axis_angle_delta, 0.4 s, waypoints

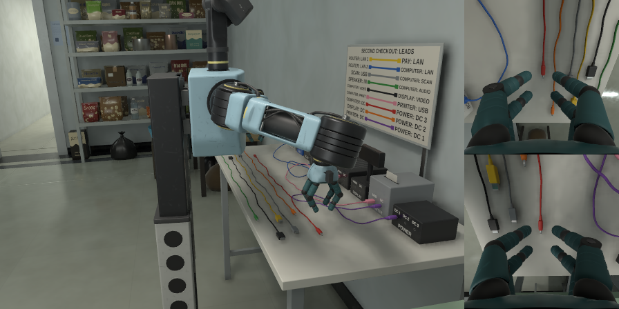R 339 -135 95, 0 5 -100, 100 10 0, 30, tips 19 -23 131, 19 23 131, -19 23 131, -19 -23 131. L 265 684 100, 0 -4 -100, -100 -10 0, 30, tips 18 24 131, 19 -23 131, -19 -23 131, -19 23 131. Base. Camera 0 -1110 560, 7 96 -29, 100 -9 -3

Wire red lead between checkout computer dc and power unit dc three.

right position: -0.1 0.6 0.1; rotation: -0.97 -0.22 -0.04 0.3; gripper: 3.0; thumb: 0.0 0.0 0.0; index: 0.0 0.0 0.0; middle: 0.0 0.0 0.0; ring: 0.0 0.0 0.0
left position: -0.1 0.6 -0.5; rotation: -0.91 -0.22 0.35 0.3; gripper: 3.1; index: 0.0 -0.1 0.0; middle: 0.0 0.0 0.0; ring: 0.0 0.0 0.0
base: 0.0 -0.3 0.0
